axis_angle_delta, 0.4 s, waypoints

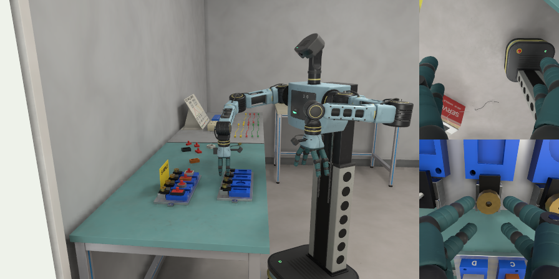R 531 -50 59, 0 1 -100, 44 90 1, 31, tips 19 -24 131, 19 24 131, -19 23 131, -19 -24 131. L 373 400 199, 0 0 -100, 0 -100 0, 112, tips 19 66 131, 19 -66 131, -19 -66 131, -19 66 131. Base. Camera 1151 1347 621, -35 -90 -25, -93 37 -3

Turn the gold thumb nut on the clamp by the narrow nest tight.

right position: -0.2 2.0 0.1; rotation: 0.00 -0.01 1.00 64.6; index: 0.0 0.0 0.0; middle: 0.0 0.0 0.0; ring: 0.0 0.0 0.0
left position: 0.0 0.0 0.0
base: 0.0 0.0 0.0
